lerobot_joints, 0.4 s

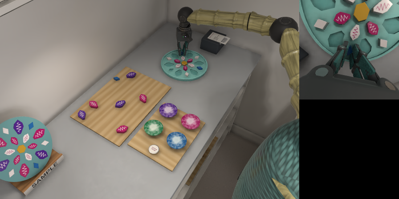R joints 101 56 68 71 101 80 -122, 857 -555 832, -1 0 -100, 71 71 0, 14. Torso joints 541. Base. Camera 142 542 1823, 45 -51 -74, -75 -66 0
{"j1.pos": 101.4, "j2.pos": 55.5, "j3.pos": 67.9, "j4.pos": 71.2, "j5.pos": 100.6, "j6.pos": 80.4, "j7.pos": -121.6, "grip.pos": 13, "t1.pos": 541.0, "forward.pos": 0.0, "left.pos": 0.0, "turn_left.pos": 0.0}

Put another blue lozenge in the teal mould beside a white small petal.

{"j1.pos": 101.3, "j2.pos": 55.6, "j3.pos": 67.9, "j4.pos": 71.2, "j5.pos": 100.6, "j6.pos": 80.3, "j7.pos": -121.7, "grip.pos": 26, "t1.pos": 540.8, "forward.pos": 0.0, "left.pos": 0.0, "turn_left.pos": 0.0}
